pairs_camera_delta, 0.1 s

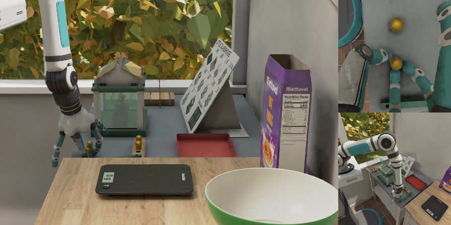R -244 114 1664, 19 82 55, 65 31 -69, 24, tips 0 -21 145, 93 -30 143, 13 18 146, -10 15 144, -93 -30 144. Base. Camera 594, 1 -96 -28

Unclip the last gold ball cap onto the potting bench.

position x=+0 y=-5 z=-2 grip=+26 thumb thumb_x=+0 thumb_y=-13 thumb_z=+1 index index_x=+15 index_y=-5 index_z=-10 middle middle_x=+7 middle_y=+10 middle_z=+1 ring ring_x=-13 ring_y=+16 ring_z=+2 little little_x=-15 little_y=-5 little_z=-11 | base forward=+0 left=+0 turn_left=+0.0
